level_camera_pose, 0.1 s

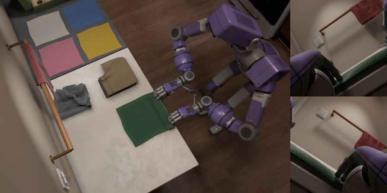R 84 1609 769, -64 67 -37, -60 -74 -31, 41, tips 15 19 125, 21 75 125, 4 75 125, -12 75 122. L 156 1609 629, -67 67 -31, 60 74 31, 40, tips 15 -19 125, 21 -74 126, 4 -75 126, -13 -75 121. Base. Camera 2415, 0 90 44, 100 0 0
R521902442436567463440426469041t500500500i500500500m500500500r500500500 L539902407433567469560574531040t500500500i500500500m500500500r500500500 B500500500

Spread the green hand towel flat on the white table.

R522903443430559460447419473039i500499500m500499500r500499500 L540903408427559466553580527039t500501500i500501500m500501500
